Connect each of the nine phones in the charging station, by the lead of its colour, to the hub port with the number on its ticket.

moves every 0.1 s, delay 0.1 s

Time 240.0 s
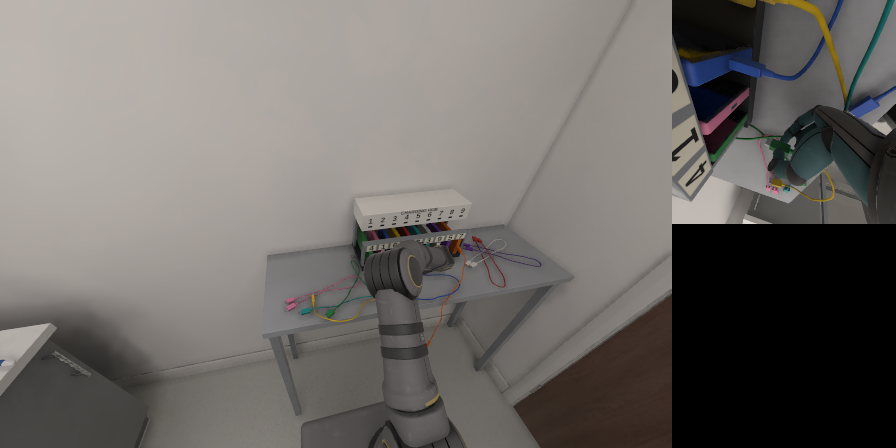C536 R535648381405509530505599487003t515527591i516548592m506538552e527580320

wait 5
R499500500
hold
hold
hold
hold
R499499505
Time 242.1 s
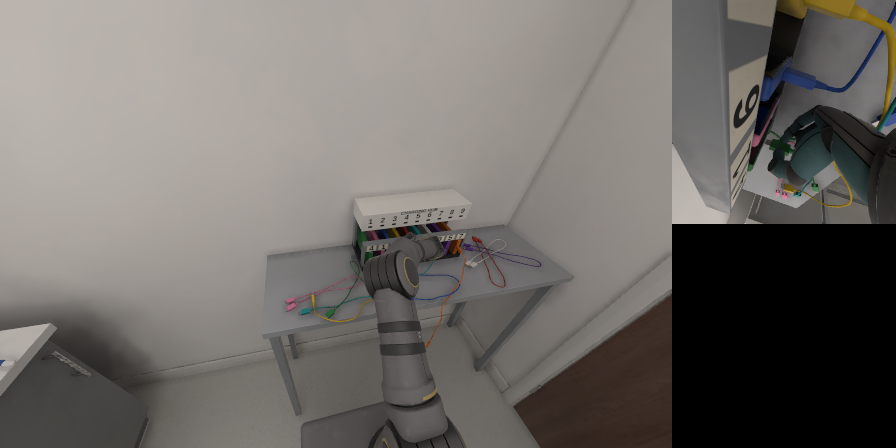C536 R532648391405511529507599487003t515527590i516548592m506538552e528585323

R499499504
hold
R499500502t502509496i501490494
Rt503511495i502489493
Rt503513494i503487492
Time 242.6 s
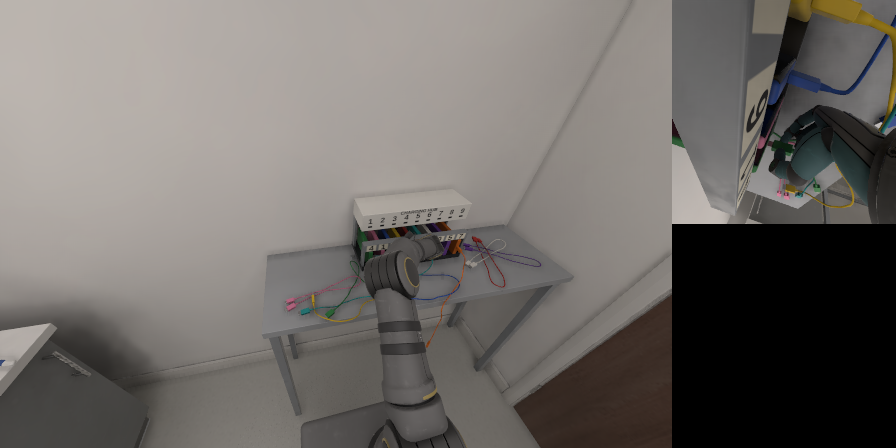C536 R532648392405511529507599487003t514527590i515549592m506538552e528586323

Rt503514493i503486491
Rt504516492i504485490
Rt504517491i504484489
R499500501
R499500499
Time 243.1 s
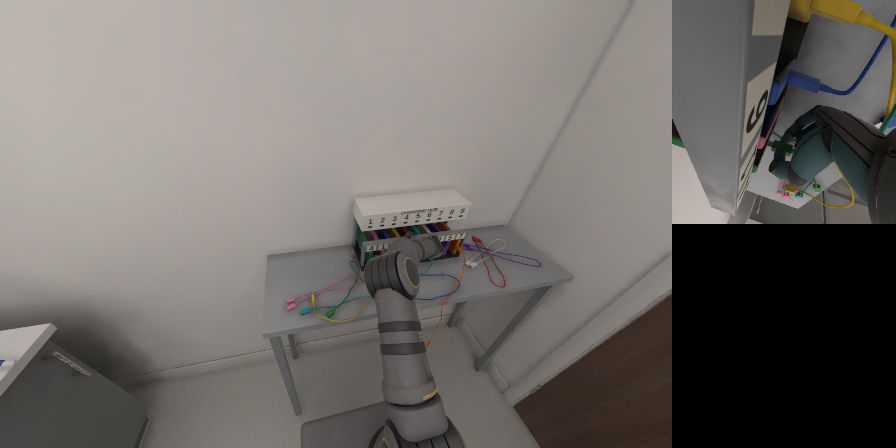C536 R532648392405511529507599487003t514527590i515549592m506538552e528586323

R500500497
R500500496500505500500
R500499497500509500500t502513494i503488492
Rt501508496i502492495
Rt500508497
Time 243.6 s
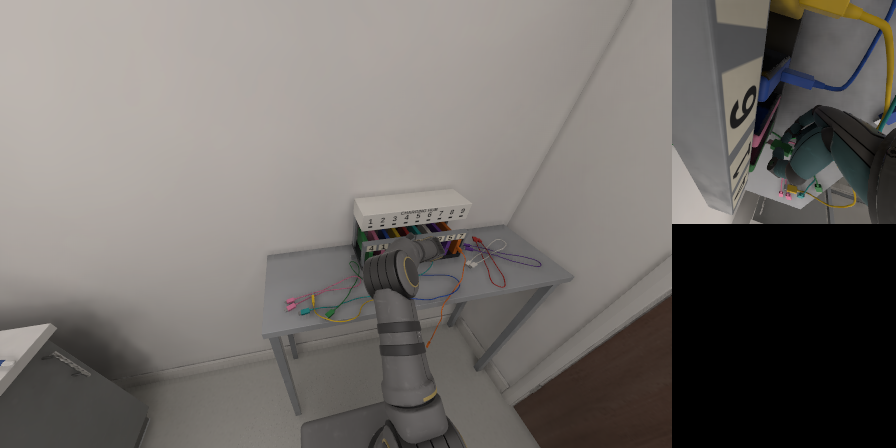C536 R532648391407510535506599486003t516527591i515548592m506538552e526583321

hold
Ri501492496
hold
hold
R501500500502501500500
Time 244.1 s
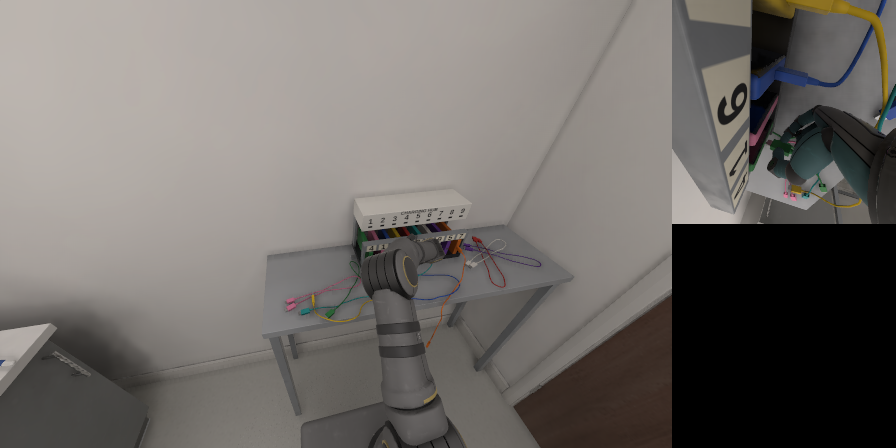C536 R532647391407510536506599486003t516527591i516548592m506538552e526583321

R501501500505502500500
R500501500508502501500
R500501500509502502500
R500500500509502502500
R501500500508502502500
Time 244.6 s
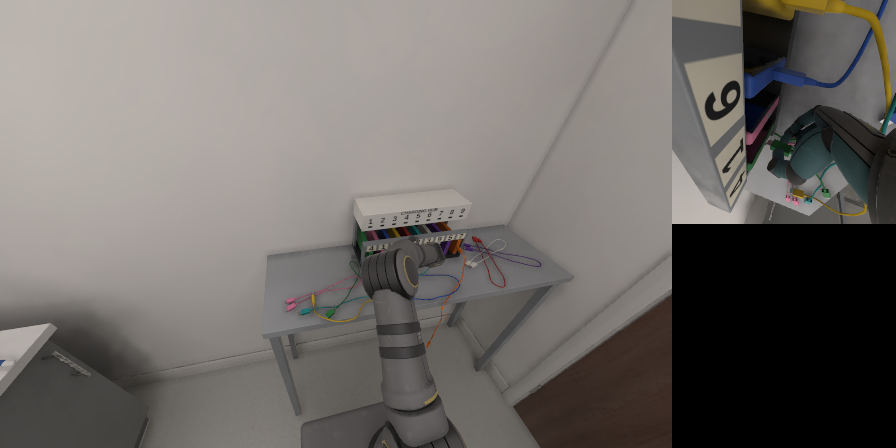C536 R532648391408506539504600495003t516527591i515548592m506538552e526581320

hold
R501500500503501500500
hold
hold
hold
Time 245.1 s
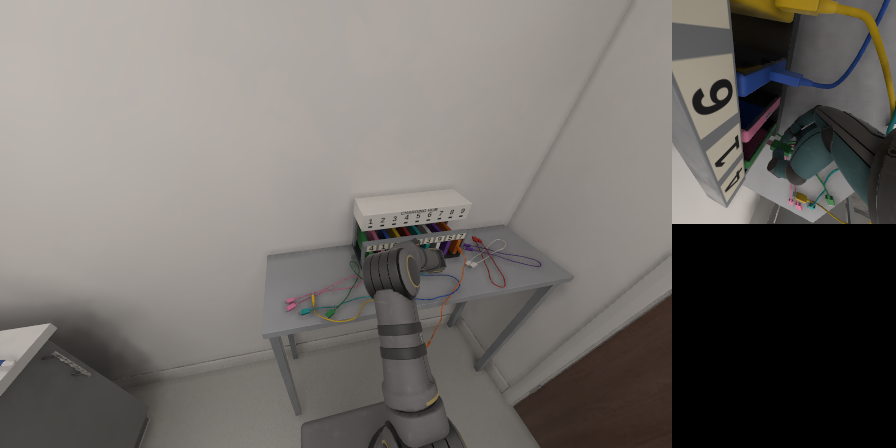C536 R532648391409502541503600502003t516527591i515548592m506538552e526580320

R500499500
hold
R500499501
R500499503
R499499505
R499500505
R499500504t501509495
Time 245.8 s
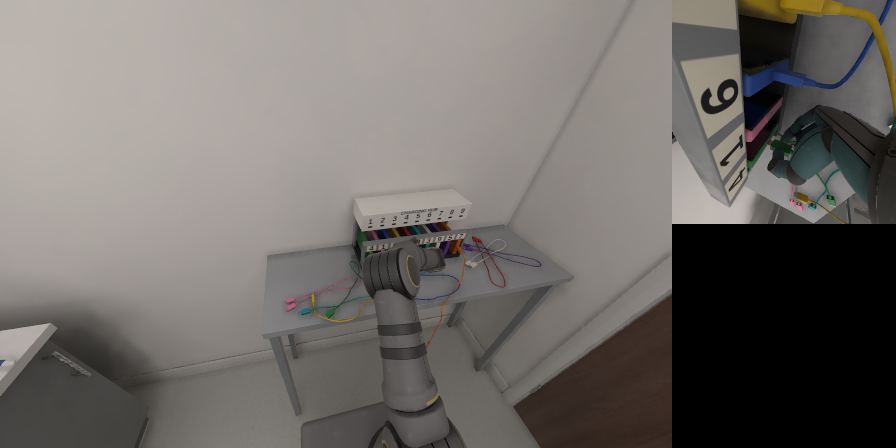C536 R532647392409503541503600502003t515527591i515548592m506538552e527581320

Rt502511495i502490494
Rt502512494i502488493
Rt502514493i503487492
Rt503515492i503486491
Rt503516491i502484489
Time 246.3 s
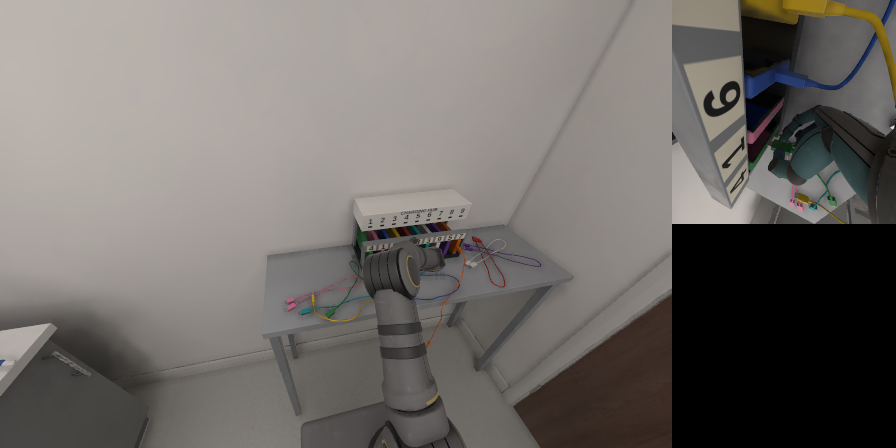C536 R532647392409502541503600502003t515527591i515549592m506538552e527581320

hold
hold
R498500501498504501500t504522486i505480484e495499498
R498500501497509502500t504523485i505479483
R497500502t504524484i505478482
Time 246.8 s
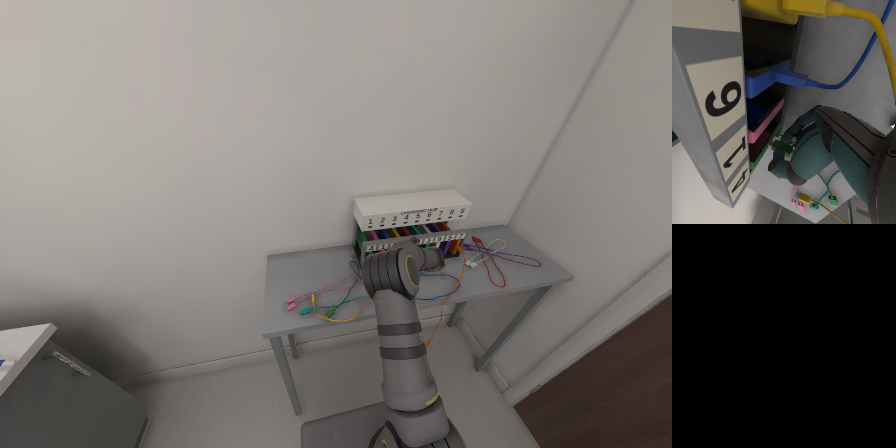C536 R532647392411502545502600500003t515527591i515548592m506538552e525580320

R497500504
R498500506
R497500508
R497500509
R496499510
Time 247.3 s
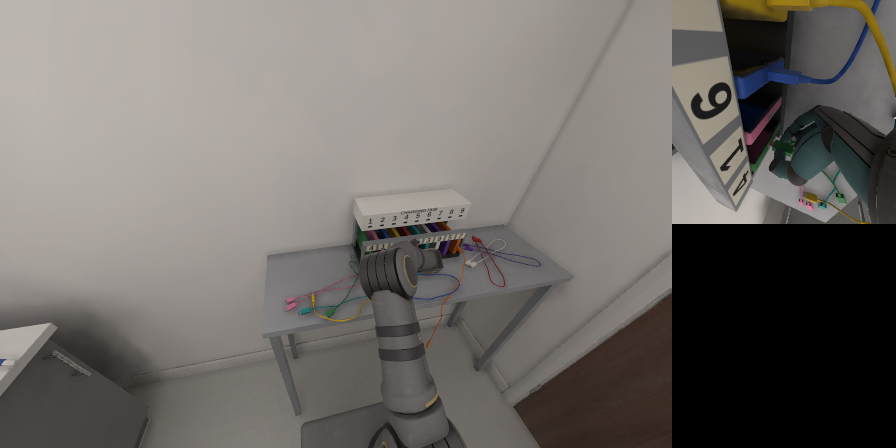C536 R531647394412502548502600499003t514528591i516549592m506538552e525580319

R498500508
R498499506500501500500
R499500506
hold
R500499504
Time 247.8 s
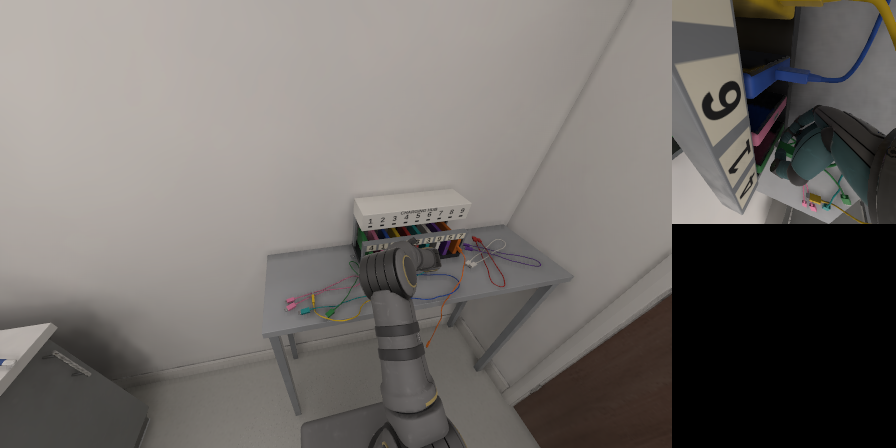C536 R531647395413502549502600499002t513528590i516549592m506538552e525580320

R500499502
hold
hold
hold
R500499501t507524484i506477481
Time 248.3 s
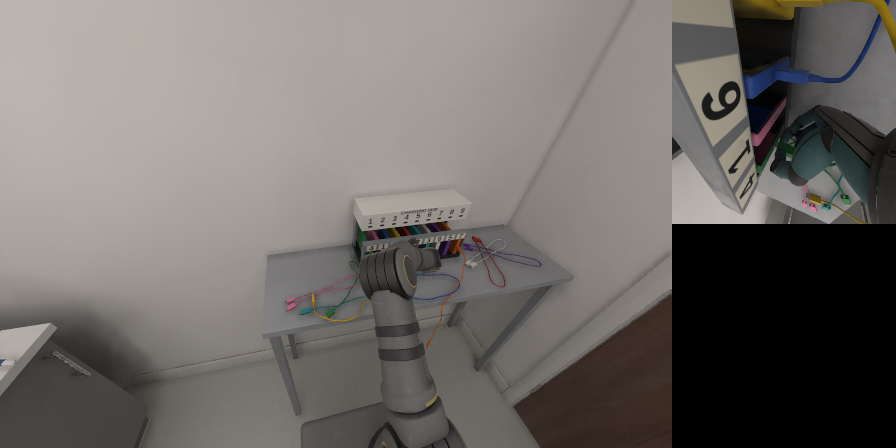C536 R531647394413502549502600499002t513528591i516549592m506538552e525580319

R501499500500499500500t507524483
R501499500499494499500
R502500501497489498500
R502500502496485497500
R502500502496485497500
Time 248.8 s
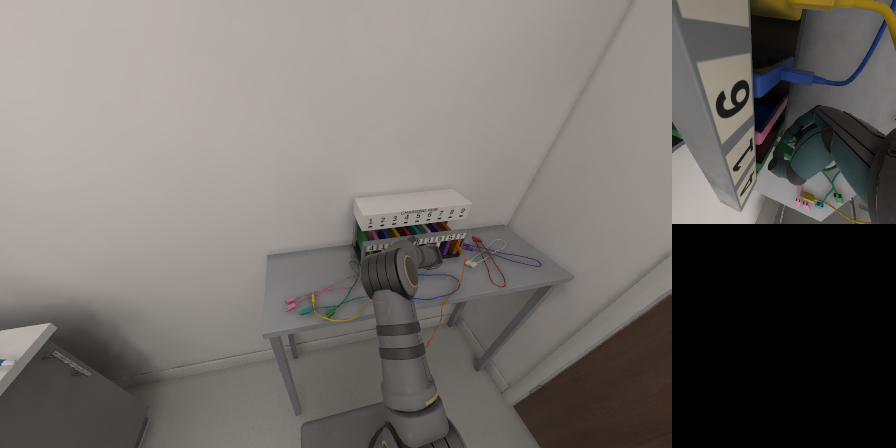C536 R531647394408505540504600497003t516528591i515548592m506538552e527582321

R501500504498490498500
R500500506499495499500
R499500508
R499500509
hold
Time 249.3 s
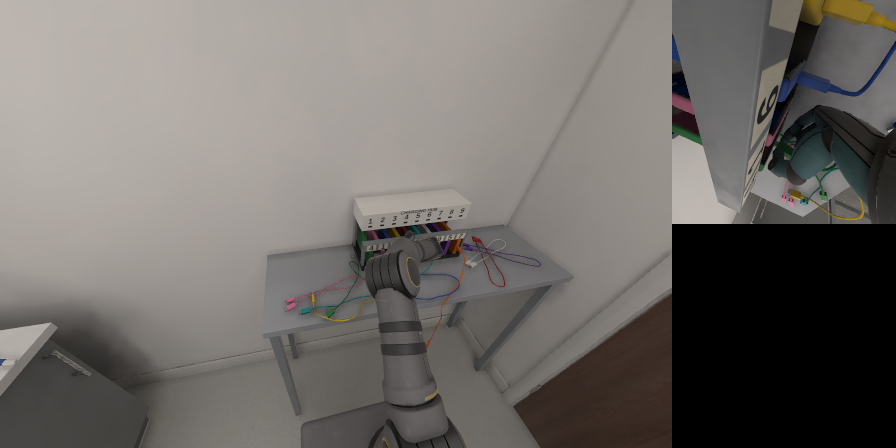C536 R531647395405508531507600495002t515528591i515548592m506538552e528585323

hold
R500500505t504524482i506477481
R500500504
hold
hold
hold
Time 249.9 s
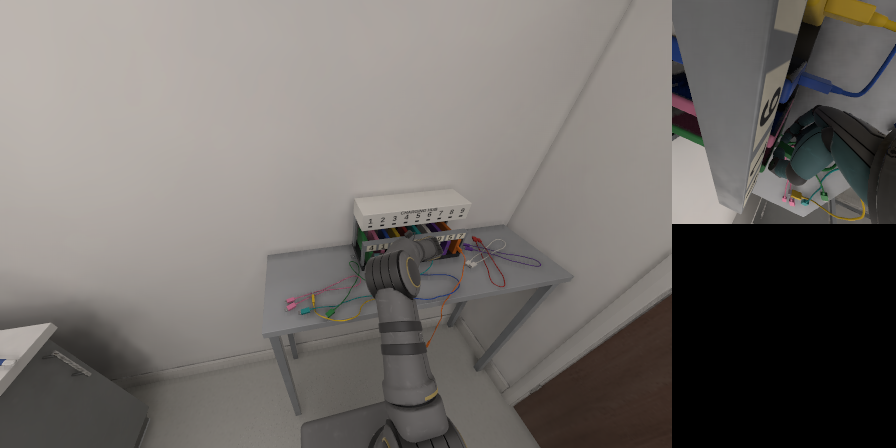C536 R531647394405508531507600495002t515528591i515548592m506538552e529585323

R500500502t502514492i503487492
R500500501t500499500i500499500
R500500500i500501500
Rt500498500i500502500e497502501
R499500498500500501500t500498500i500502500
R500500495500500502500t501497500i500502500
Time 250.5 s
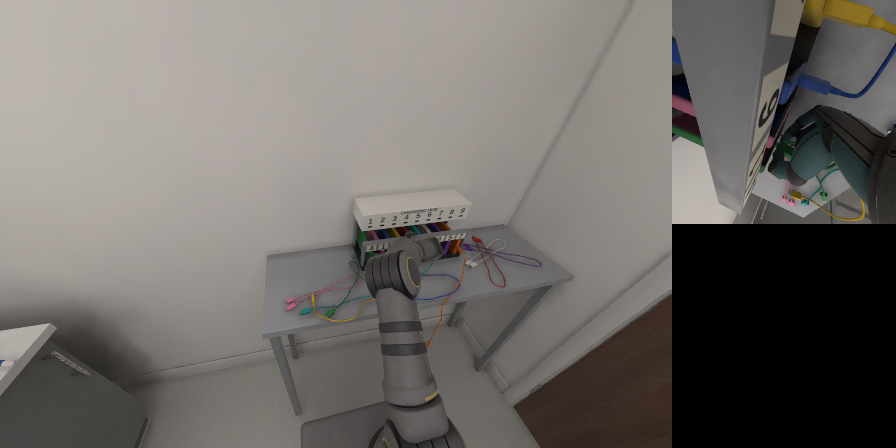C536 R531647394405508531506600495005t515526591i515550592m506538552e528585323

R502500491501500503500t500497500
R503500488503500503500t500498500i499502500
R503500487503501504500t500501500m500499504
R502500487503501504500t500503499i500501499m500500505
R501500491i500500499m500500505
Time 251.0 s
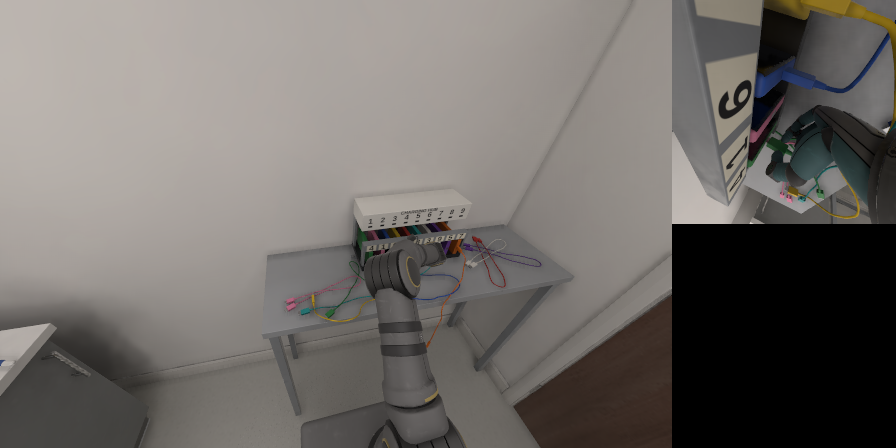C536 R532647390405502532502600498008t515524591i515553593m506537554e528582321

Rm500500505
Rt500501500m500499504
Rm500499504
hold
hold
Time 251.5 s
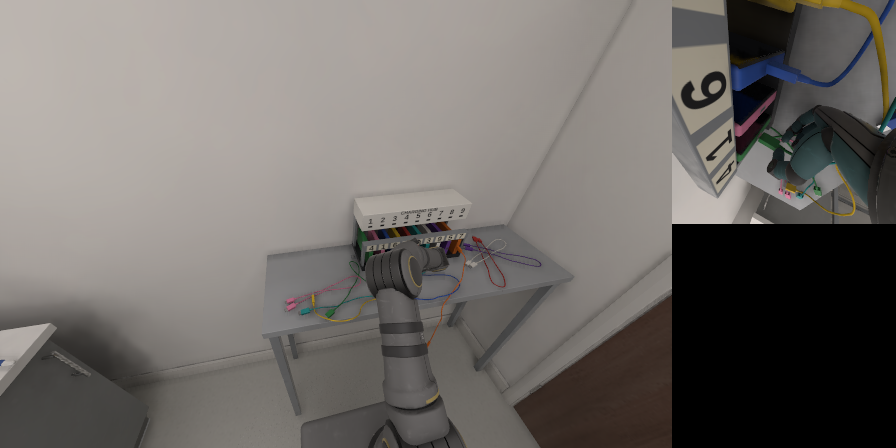C536 R532647388405500532500600499006t515526590i515553592m506536561e528582321

Rt500504500i501495500
hold
Ri501495500
Rt500503500i501495500
Rt500501499i500497499
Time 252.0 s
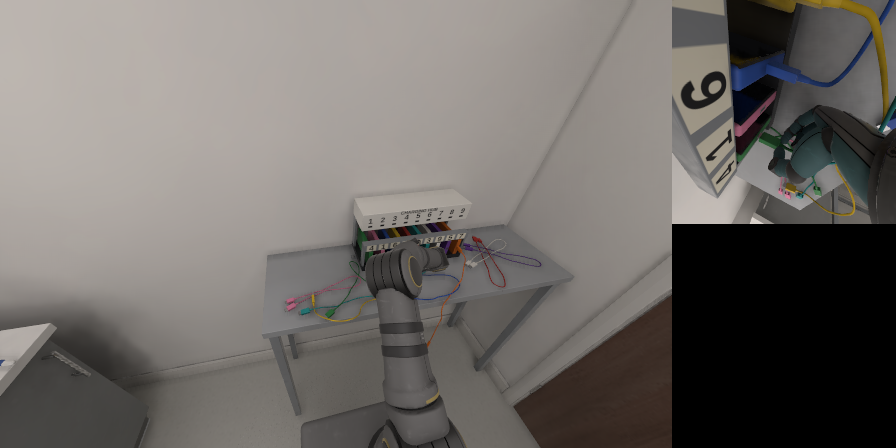C536 R532647388405500532500600499001t515529591i516549592m506536562e528582321

Rt501506496i501493495m500500498
Rt501511493i502489492m500500497
Rt501512493
Rt502514493i503488493m500500497
Rm500500497
hold
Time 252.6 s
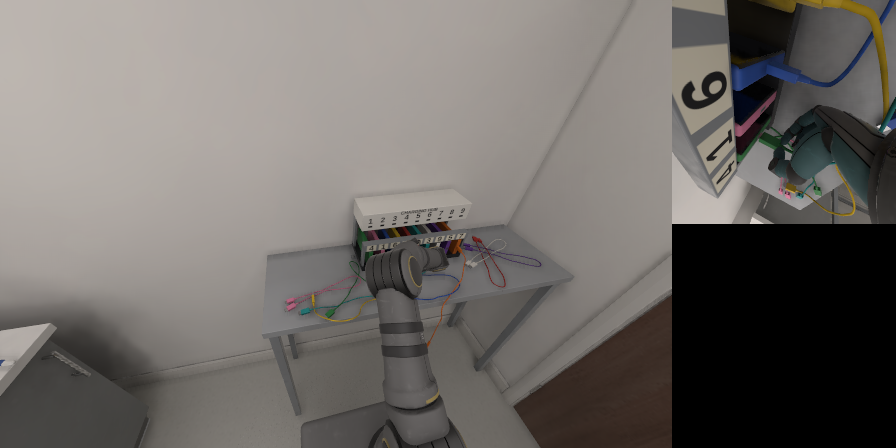C536 R532647388405500532500600499001t515528591i515548592m506537558e528582321

Rm500500497
hold
hold
Rt501507497i502493497
R501499499t500499500i500499500m500500501
Ri500501500
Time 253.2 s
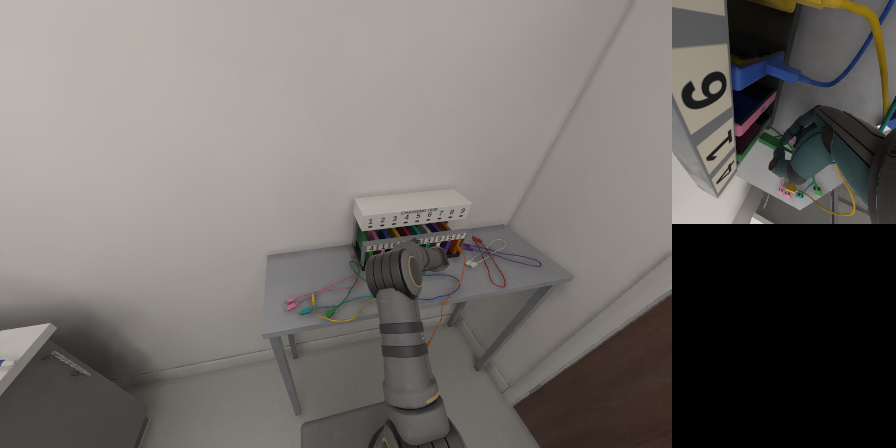C536 R532647388405500532500600499001t515528591i516548593m506537555e528582321

Rt500498500i499502500
R500500500t500497500i499503500
Rt500498500i499504500m500500503
Ri500503499m500500505
Rt500500499
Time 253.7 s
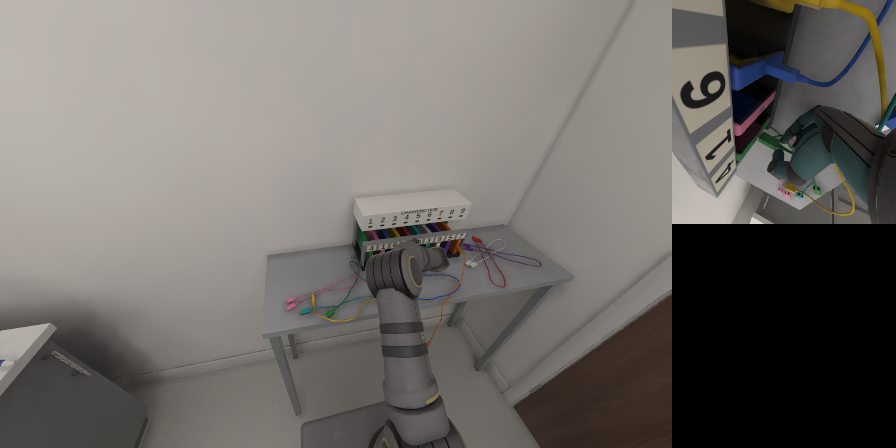C536 R532647388405500532500600499005t515526591i515552592m506536558e528582321

Rm500500504
Rt500501500
R501500499
hold
hold
R500499499
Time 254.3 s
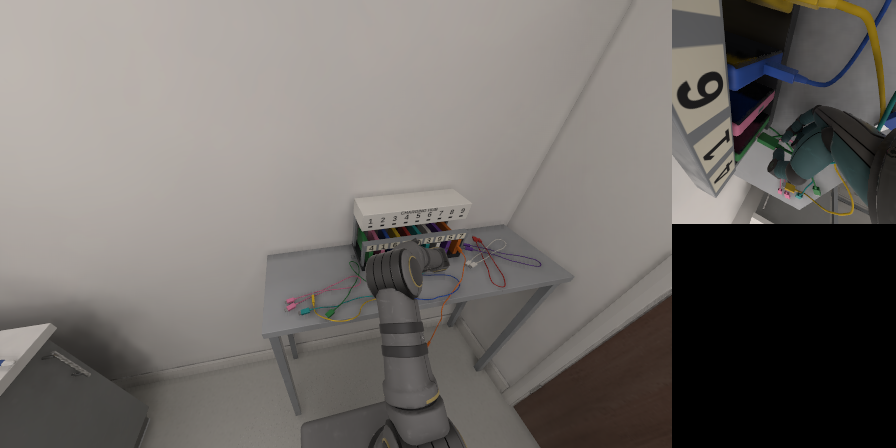C536 R532647387405500532500600499005t515527591i515552592m506536562e528582321

hold
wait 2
Rt500502500i500497500
Rt500504500i501495500
hold
Rt500504500i501495500
